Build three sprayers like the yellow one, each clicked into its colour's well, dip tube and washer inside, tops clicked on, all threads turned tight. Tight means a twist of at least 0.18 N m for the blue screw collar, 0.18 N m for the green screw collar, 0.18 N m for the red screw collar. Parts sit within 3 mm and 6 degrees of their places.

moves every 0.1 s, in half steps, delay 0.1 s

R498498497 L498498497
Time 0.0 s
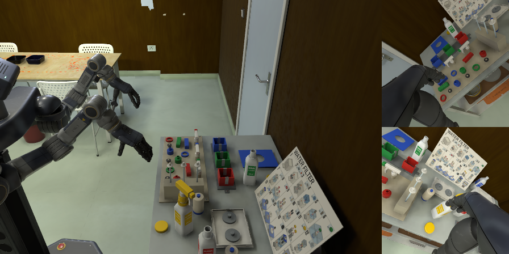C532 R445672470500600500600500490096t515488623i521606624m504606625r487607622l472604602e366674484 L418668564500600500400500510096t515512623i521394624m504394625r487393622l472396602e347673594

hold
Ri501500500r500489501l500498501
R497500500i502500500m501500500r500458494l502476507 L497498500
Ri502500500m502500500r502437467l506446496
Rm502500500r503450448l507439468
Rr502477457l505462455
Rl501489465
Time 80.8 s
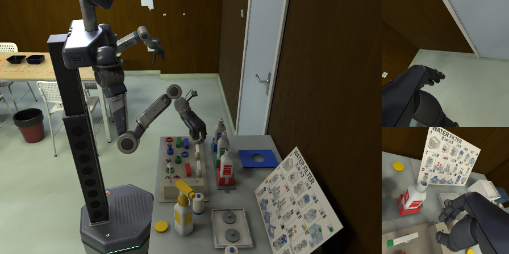C532 R504688518503600500572498430019t515530625i524563625m507564625r490541566l478539559e430687512 L444671733500600500441500419096t515512623i521394624m504394625r487393622l472396602e357652703

R417506427500560503500e465514523
R427504434500554503500e473516532
R435504441501550502500e487518557
R440506445501546502500e493516569
R440508447500544503500e497512561
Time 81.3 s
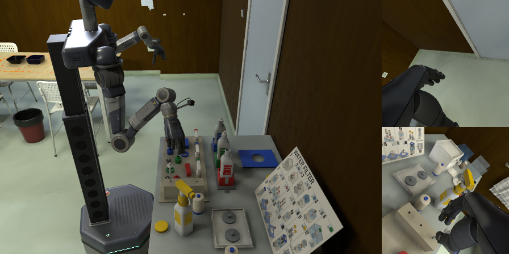C532 R485689500502600500527500404019t515530625i524563625m507564625r490541566l478539559e421692522 L444671733500600500441500419096t515512623i521394624m504394625r487393622l472396602e357652703

R455516461500532503500e492508543
R474528477500516503500
R488522487500506503500
R495510494
R499502498
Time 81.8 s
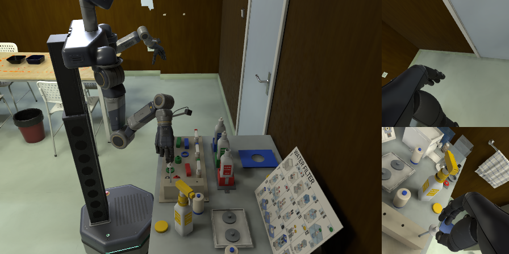C532 R476693492500600500507500400019t515530625i524563625m507564625r490541566l478539559e418694532 L444671733500600500441500419096t515512623i521394624m504394625r487393622l472396602e357652703

hold
hold
hold
R497516500
R497532500500502500500t500506500i500496500m500495500
R499534498t500507500i500495500
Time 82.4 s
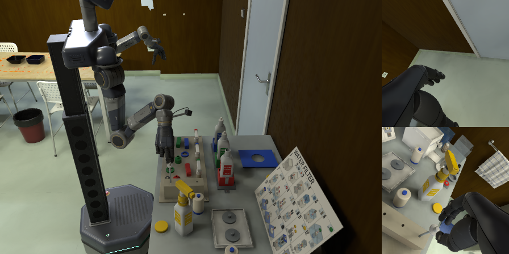C532 R476695493500600500507500400019t515530625i524563625m507564625r490541566l478539559e417694533 L444671733500600500441500419096t515512623i521394624m504394625r487393622l472396602e357652703

R499526498t500507500i500495500m500494500
R499514498t500507500i500494500m500494500
Rt500506500i500494500m500494500
R499502498t500502499i500494500m500494500
Rt501506498i500498499m500498499
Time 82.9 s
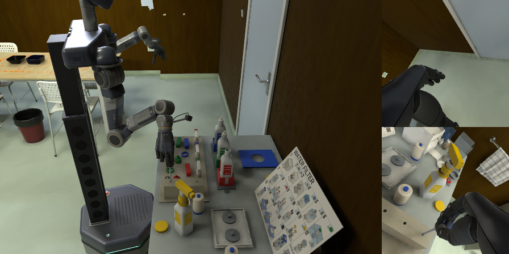C532 R476700493500600500506500400003t515538626i524556626m507555626r490541566l478539559e413695536 L444671733500600500441500419096t515512623i521394624m504394625r487393622l472396602e357652703

Rt501512496i499498498m499498498r500500498l500501499
Rt501514496r500500497l501500497
Rt501511497i499497499l501501497
Rm500496498r500500497
R499498498r500500497l500500498
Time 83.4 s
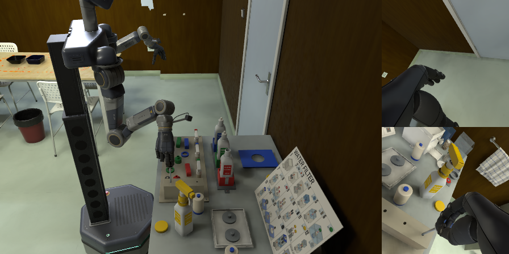C532 R476700493500600500506500400000t515540625i524556626m506555625r490541563l479539557e413695536 L444671733500600500441500419096t515512623i521394624m504394625r487393622l472396602e357652703

R499486498l500500498
R499470498t500508497r500500497l500500498
R498466497
R498470497r499501498l500501498
R499474498
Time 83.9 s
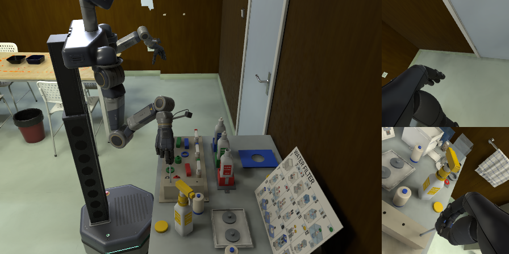C532 R476695493500600500506500400000t515540625i524556626m506555625r491541559l479540554e417694534 L444671733500600500441500419096t515512623i521394624m504394625r487393622l472396602e357652703

R499474498
R499472496e526496506
R499472496e534496527
R500470500e544496540
R497462500500498500500e556492546
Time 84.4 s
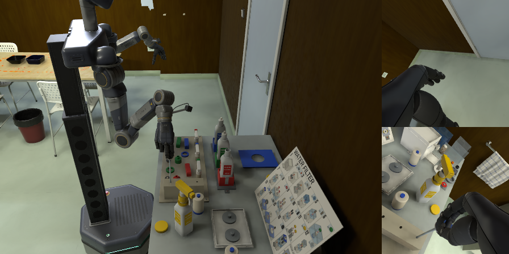C532 R477688492500600500506500400000t515540625i524556626m506555625r490541558l478541552e424693534 L444671733500600500441500419096t515512623i521394624m504394625r487393622l472396602e357652703

R497456500e563486546
R497454500500498500500e565480542
R511448505500494500500i498495498r500501499l500501500e574470538
R530438508500486500500e585460535
R558440515498480501500e585450539
